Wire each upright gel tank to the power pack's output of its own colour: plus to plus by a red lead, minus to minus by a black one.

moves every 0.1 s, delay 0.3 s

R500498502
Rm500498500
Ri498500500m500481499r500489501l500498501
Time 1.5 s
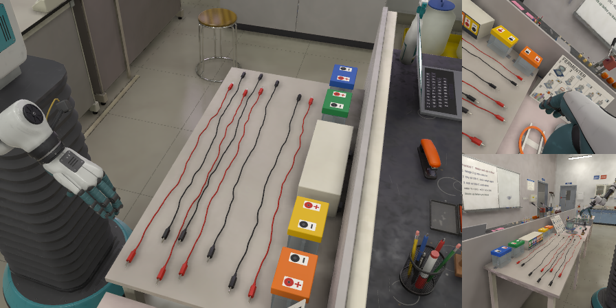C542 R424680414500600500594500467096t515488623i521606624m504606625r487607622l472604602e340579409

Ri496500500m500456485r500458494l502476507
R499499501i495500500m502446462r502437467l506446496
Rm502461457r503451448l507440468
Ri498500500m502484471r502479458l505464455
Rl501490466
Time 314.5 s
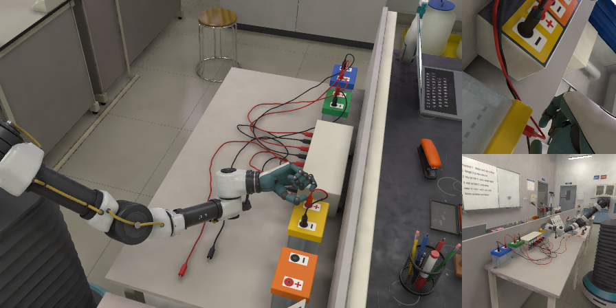C542 R550713448572492431568486572011t517529607i517565608m507544571r490541562l479539558e437702417

R496469522504494514500r500500502
R497472520503491516500
R497478519502489516500r500499501
R497484517501488516500
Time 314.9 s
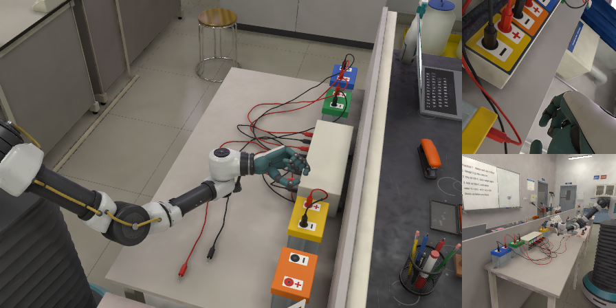C542 R546705457575503434566491575011t518529606i518565608m506544574r490541564l478539559e435704418

R496490516499487515500
R494496514497486514500
R492501513496485514500
R491505511496484514500
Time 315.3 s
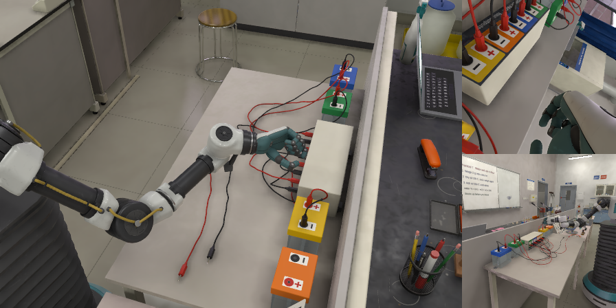C542 R546698465581522446555502584011t518529606i518565608m506544574r490540566l478539559e437702418

R490509509495485514500
R489512508494485513500
R488514507493485513500
R486516505493485513500
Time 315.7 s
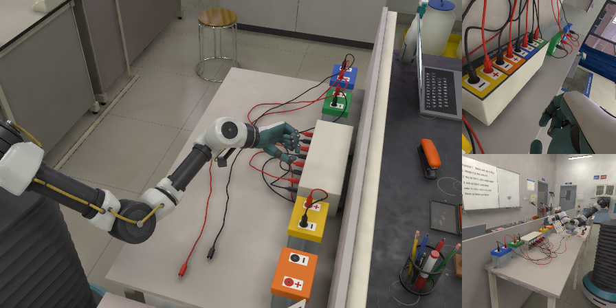C542 R544700470586535462535516592011t518529606i518565608m506544574r490540566l478539559e439700416

R485517503493485513500
R484518501493486512500
R483519500493486512500
R482520498493485513500
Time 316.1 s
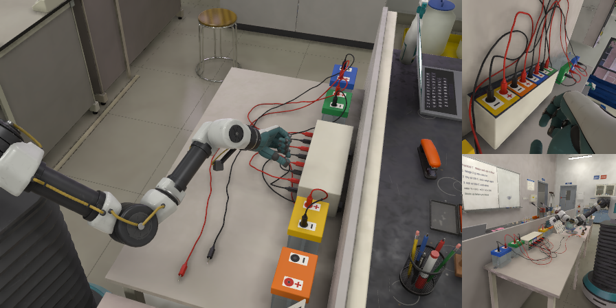C542 R539707473585546475512529595011t518529606i518565608m506544574r490540566l478539559e441698412

R481520496493485513500
R480520494493486513500
R479520492493486513500
R478520490492486513500
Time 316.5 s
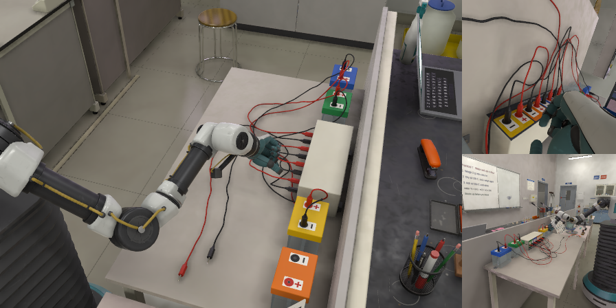C542 R533716474580558487487539591011t518529606i518565608m506544574r490540566l478539559e443696407

R478519488493486513500
R477518486493486514500
R477517484493486514500
R476516482494486514500
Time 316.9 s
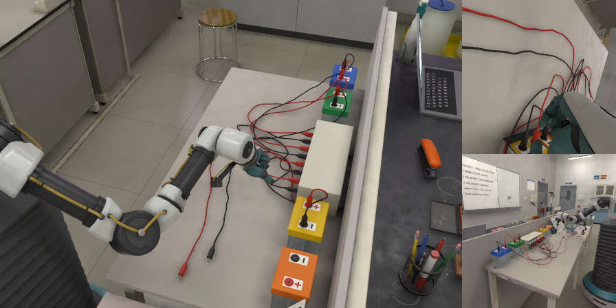C542 R524725471571570494463544582011t518529606i518565608m506544574r490540566l478539559e444693402

R475516481494486514500
R475513479494487515500
R474512477494487515500
R474509475495487515500
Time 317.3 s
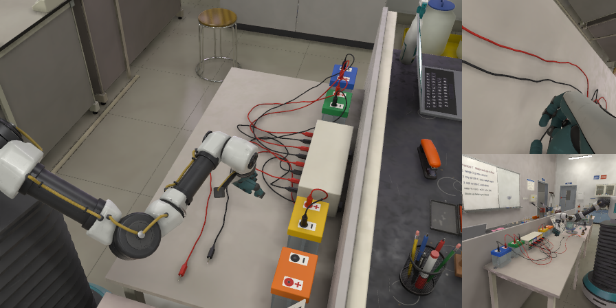C542 R515733464557582500440542569011t518529606i518565608m506544574r490540566l478539559e446690397

R474508474495487516500
R474505472496487516500
R474503471496488516500
R475501470496489517500
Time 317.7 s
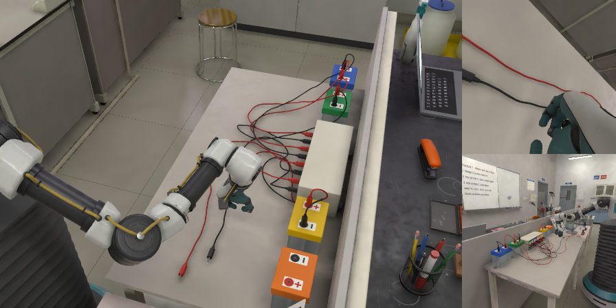C542 R504739455540592502422533553011t518529606i518565608m506544574r490540566l478539559e447686392

R475499470497489517500
R478501472498490515500
R481505476498491513500
R486511483498494510500
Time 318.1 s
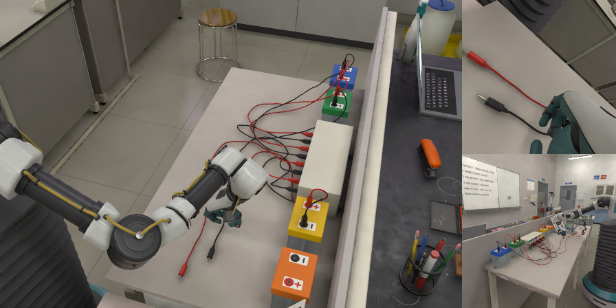C542 R494741444518598502409516538011t518529606i518565608m506544574r490540566l478539559e449681387

R490513490499496507500
R495512495
R497509498
R498505500499500500500
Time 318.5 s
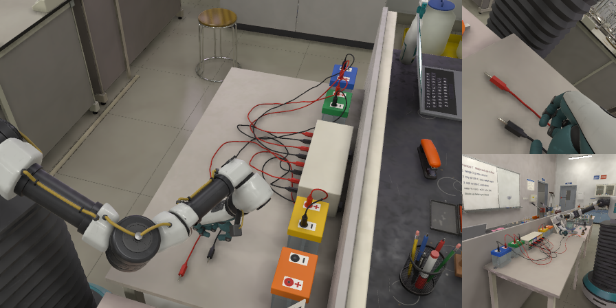C542 R487744435502600501404501527011t518529606i518565608m506544574r490540566l478539559e448680386

hold
hold
hold
hold
